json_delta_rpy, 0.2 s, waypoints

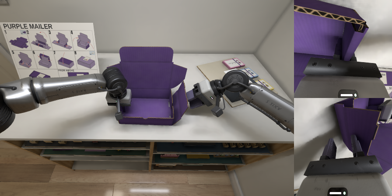R 561 -168 87, 2 71 -71, 2 71 71, 43. L 572 119 19, 1 -1 -100, 2 100 -1, 9. Base. Head 1 52. Camera 235 1 523, 61 1 -79, 2 -100 0

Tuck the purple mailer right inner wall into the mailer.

{"right": {"position": {"x": 1.3, "y": 47.0, "z": -1.0}, "grip": 0.55}, "left": {"position": {"x": -0.7, "y": -0.1, "z": -1.8}, "rotation": {"roll": 0.1, "pitch": 0.6, "yaw": 0.0}, "grip": 0.00}, "head": {"pan": 0.1, "tilt": -0.1}}
